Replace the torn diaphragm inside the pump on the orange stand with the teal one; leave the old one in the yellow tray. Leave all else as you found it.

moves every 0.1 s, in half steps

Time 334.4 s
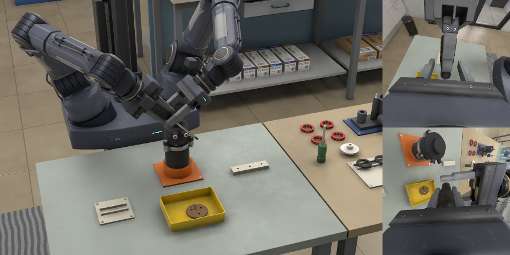C531 R482710628562574524569433528029e387660666 L479711627424557470463500593057e524651719

L499498503500500500469
hold
hold
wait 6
R502500504 L502498504
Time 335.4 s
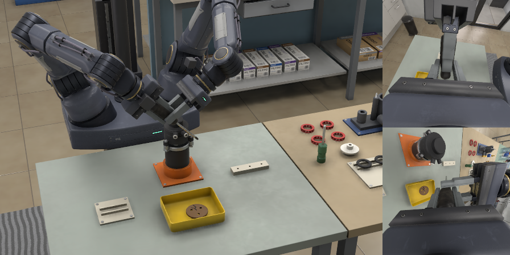C531 R482710628562574525569433528029e387660666 L479711627424557470463500593031e523651719

hold
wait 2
R499500503500500500526
hold
hold
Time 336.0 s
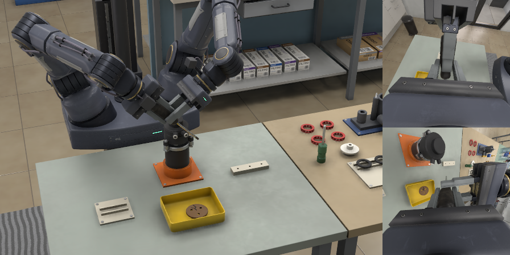C531 R482710628562574525569433527029e387660666 L479711627424558470463500593031e524651719

hold
hold
hold
R498496501
R487484497
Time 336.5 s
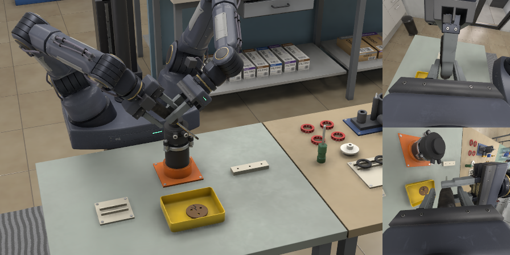C531 R482710628562574525569433527055e387660666 L479711627424557470463500593031e524651719

R475468494
R459450489
R449438483500500500540 L502498504499500498500
R446434480500500500540 L512496507497504495500
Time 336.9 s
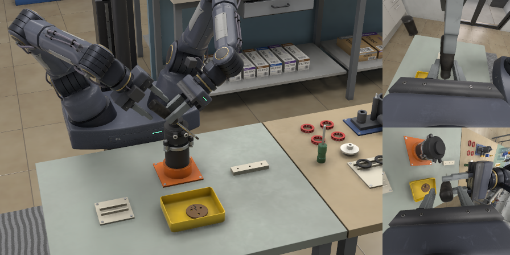C531 R474701625562574524569433527055e384659669 L480711627424558470463501593031e524651719

R449440483500500500540 L524496513495510489500
R460452486500500500540 L541502516492516484500
R474468493500500500540 L552510515490520480500
R487484497 L558522509489526478500
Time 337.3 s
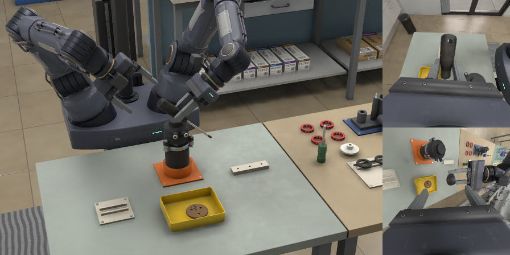C531 R466691622562574524569433527099e382658670 L487711630428564474474509596031e525651720

L561536506489530478500
L561542501492532479500
L561542501493532481500
L561542501492530479500
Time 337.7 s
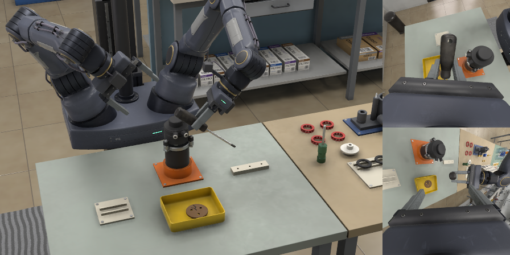C531 R465690622562574524569433527110e382658670 L499719630433573484496517598031e527656713

L561542501492530479500
L561540501492532479500
L563540500492532479500
L560540500490530480500
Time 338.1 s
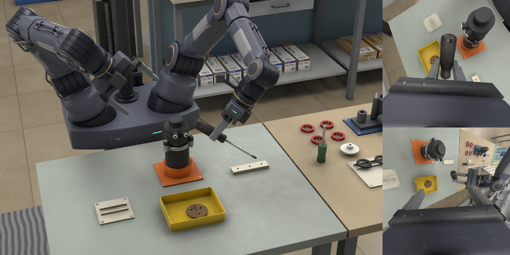C531 R465690622562574524569433527110e382658670 L515729630444582496525522594031e530661706

L560540500490530480500
L561540501492530479500
L564540500491530478500
L562540499492530479500
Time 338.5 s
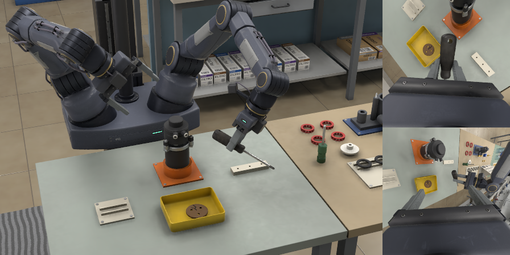C531 R465690622562574524569433527110e382658670 L528739629456590502549522584031e532667701

L562540499492532479500
L562542499492532479500
L559542498492532479500
L555546500496532482500
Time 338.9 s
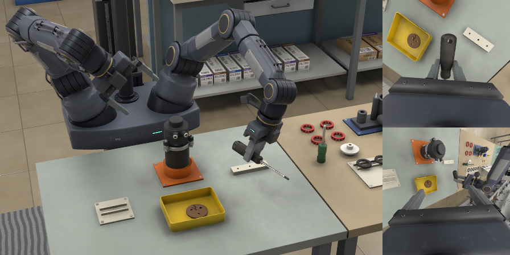C531 R465690622562574524569433527110e382658670 L542748628471596505571518568031e533672697

L550550502498532483500
L546554502501534484500
L539554503502534486500
L539558503504534485500
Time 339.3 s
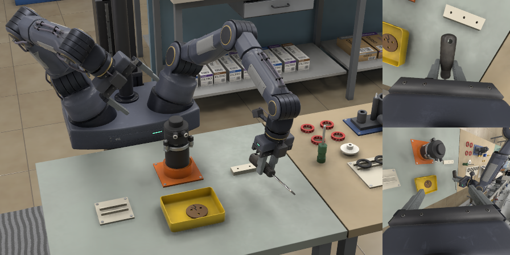C531 R465690622562574524569433527110e382658670 L552760628484598512587508548031e535679692

L535554503505530487500
L526550503504524489500
L517542503501516493500
L508538503501508497500
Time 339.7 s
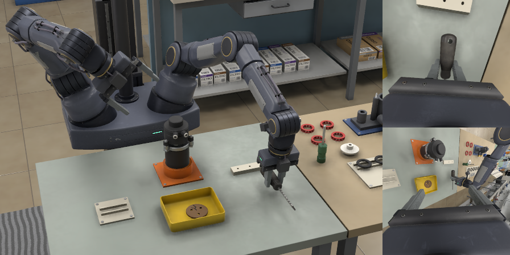C531 R465690622562574524569433527110e382658670 L558771628494599516595500531031e535685688

L501532502
L498520501
L499504503499500498500
hold
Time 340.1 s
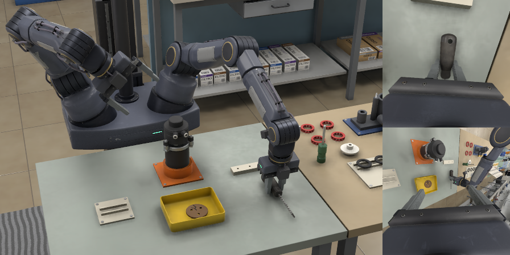C531 R465690622562574524569433527110e382658670 L558776629495598517595500530031e535688687

hold
L498498501
L498502501
L498504501
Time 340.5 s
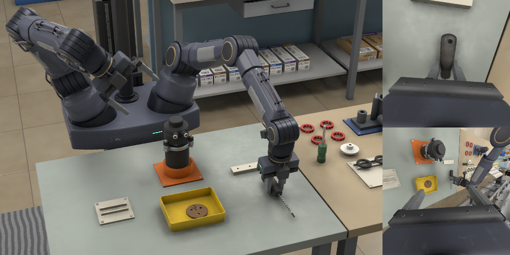C531 R465690622562574524569433527110e382658670 L558776629495598517595499530031e535688687

L499504503
L499504503
L499506503
L498506501
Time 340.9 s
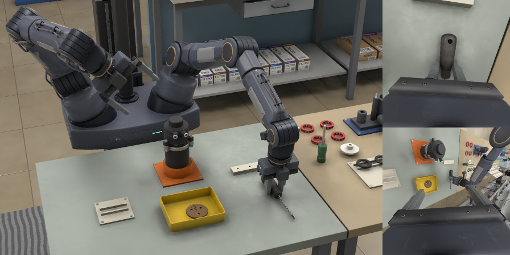C531 R465690622562574524569433527110e382658670 L558778629495598517595499530031e535689686

hold
L499498503
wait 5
L498498501500500500521
hold
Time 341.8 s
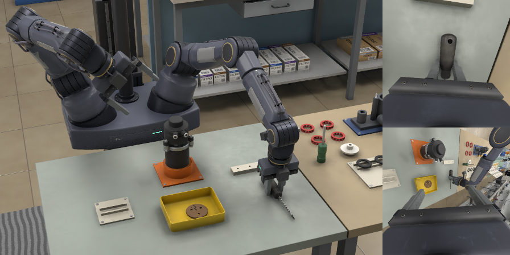C531 R465690622562574524569433527110e382658670 L558778629495598517595499530031e535689686

hold
hold
hold
hold
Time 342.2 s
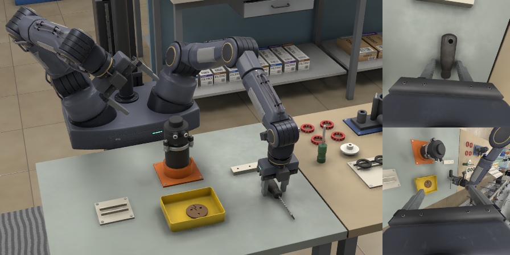C531 R465690622562574524569433527110e382658670 L558778628495598517595499530052e535689686

L500490500
L501474497
L500452496
L500434496
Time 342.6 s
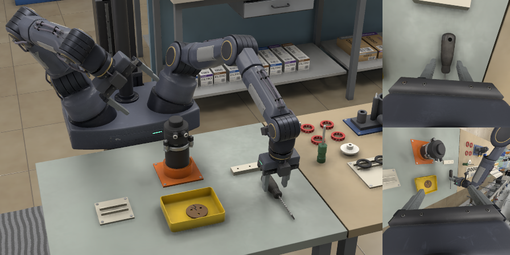C531 R465690622562574524569433527110e382658670 L558771628495598517595499530052e535687687

L495420507500500500540
L485418525500500500540
L479418539500500500540
L476420545500500500540
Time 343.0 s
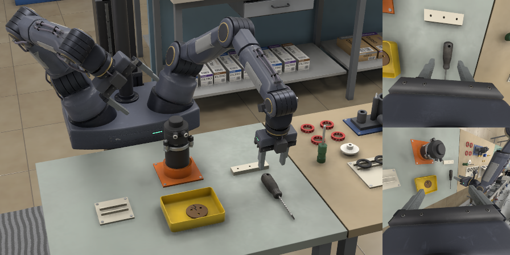C531 R465690622562574524569433527110e382658670 L555753633495599516595499530064e533676693

L476424547500500500540
L477430545501500502539
L482444536
L485460525
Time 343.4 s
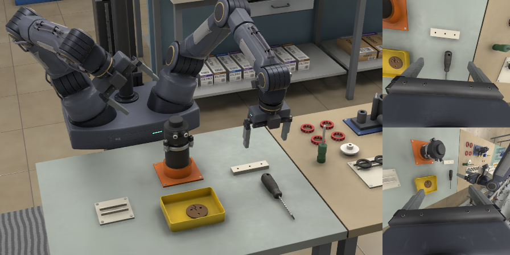C531 R465690622562574524569433527110e382658670 L551740641495599516595500530110e530664703

L492476515
hold
hold
L499500503
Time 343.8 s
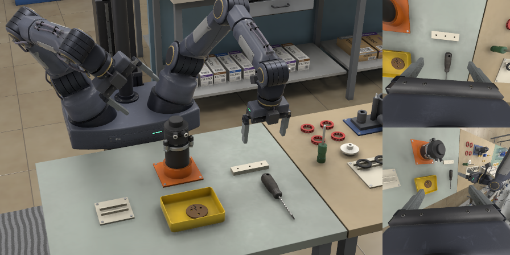C531 R465690622562574524569433527110e382658670 L551738642495598517595500530110e530662705

hold
hold
hold
hold
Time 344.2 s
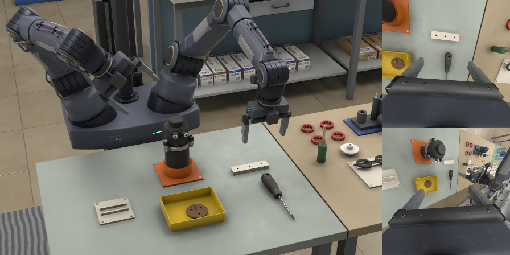C531 R465690622562574524569433527110e382658670 L550738642495598517595500530110e530662705

hold
hold
hold
hold
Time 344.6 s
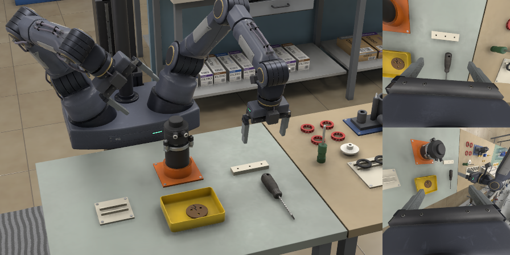C531 R465690622562574524569433527110e382658670 L550738642495598517595500530110e530662705

done
